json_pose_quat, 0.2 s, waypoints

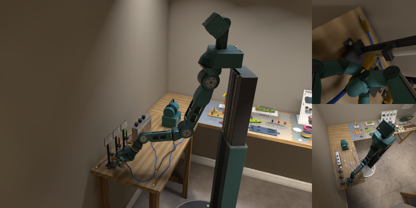R 619 17 901, 71 -33 -62, -9 -92 39, 13, tips 0 -14 136, -14 -8 113, -13 8 137. Base. Camera 419 1357 1930, -3 -90 -43, -100 3 1
{"arm": {"position": [0.619, 0.017, 0.901], "rotation": [0.202, 0.898, 0.039, 0.388], "gripper": 0.013, "thumb": [0.000, -0.014, 0.136], "index": [-0.014, -0.008, 0.113], "middle": [-0.013, 0.008, 0.137]}, "base": [0.000, 0.000, 0.000]}

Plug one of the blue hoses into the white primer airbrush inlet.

{"arm": {"position": [0.636, 0.010, 0.903], "rotation": [0.209, 0.891, 0.037, 0.401], "gripper": 0.010, "thumb": [0.000, 0.008, 0.115], "index": [-0.013, -0.007, 0.123], "middle": [0.016, -0.009, 0.104]}}
